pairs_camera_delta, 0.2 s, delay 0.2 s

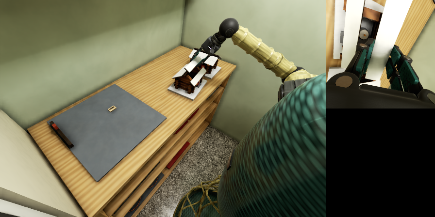R 199 -285 881, -49 42 76, -71 -70 -7, 35. Base. Camera 639, 3 -69 -73

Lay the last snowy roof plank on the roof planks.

position x=+16 y=+16 z=+39 rotation rx=+0.9 ry=-0.6 rz=+0.4 grip=-8 | base forward=+0 left=+0 turn_left=+0.0
